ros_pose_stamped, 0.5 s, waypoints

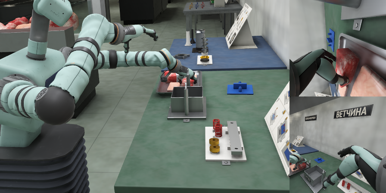R 476 -45 332, 11 73 -67, 90 21 38, 81, tips 13 -10 103, 18 89 104, 3 90 105. L 612 484 40, 3 67 -75, -100 5 1, 35, tips 13 -6 105, 13 -70 105, 5 -37 55. Base. Camera 664 -1268 558, -14 94 -31, 99 13 -6
right_pose: {position: {x: 0.4764, y: -0.0449, z: 0.3317}, orientation: {x: -0.508, y: -0.760, z: -0.368, w: 0.173}}
right_gripper: {position: 0.0806}
right_thumb: {thumb_x: 0.0126, thumb_y: -0.0103, thumb_z: 0.1033}
right_index: {index_x: 0.0178, index_y: 0.0890, index_z: 0.1043}
right_middle: {middle_x: 0.0034, middle_y: 0.0896, middle_z: 0.1053}
left_pose: {position: {x: 0.6121, y: 0.4843, z: 0.0404}, orientation: {x: -0.642, y: 0.679, z: 0.247, w: 0.257}}
left_gripper: {position: 0.0350}
left_thumb: {thumb_x: 0.0130, thumb_y: -0.0056, thumb_z: 0.1046}
left_index: {index_x: 0.0130, index_y: -0.0697, index_z: 0.1053}
left_middle: {middle_x: 0.0050, middle_y: -0.0367, middle_z: 0.0552}
base: {forward: 0.0000, left: 0.0000, turn_left: 0.000}

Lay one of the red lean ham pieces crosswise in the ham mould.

right_pose: {position: {x: 0.4765, y: -0.0448, z: 0.3317}, orientation: {x: -0.508, y: -0.760, z: -0.368, w: 0.173}}
left_pose: {position: {x: 0.6024, y: 0.4751, z: 0.0881}, orientation: {x: -0.617, y: 0.699, z: 0.245, w: 0.265}}
left_gripper: {position: 0.0200}
left_thumb: {thumb_x: 0.0133, thumb_y: -0.0162, thumb_z: 0.1037}
left_index: {index_x: 0.0133, index_y: -0.0604, index_z: 0.1048}
left_middle: {middle_x: 0.0051, middle_y: -0.0377, middle_z: 0.0529}
